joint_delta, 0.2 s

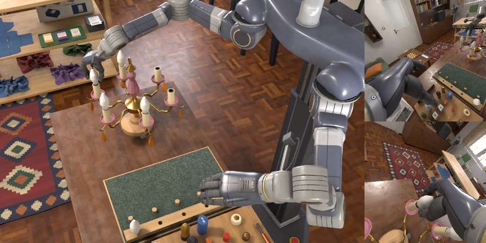R joints 59 90 -92 71 55 -72 70, 595 -480 244, 2 -2 -100, 63 -78 3, 37, tips 14 21 124, 24 72 125, 6 73 125, -10 42 59, -22 41 53. L joints 50 71 -19 79 85 -111 -6, 485 309 433, -7 -41 -91, -85 50 -16, 96, tips 15 12 123, 21 -106 124, 4 -106 125, -13 -107 122, -28 -104 102. Torso joints 647. Base. Camera 831 738 1217, -32 -62 -72, -89 45 0

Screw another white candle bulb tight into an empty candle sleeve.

R568495509514605645210501t501500500i500501500m500499500r500499505l501498503 L499501500498499500499500 B500500500
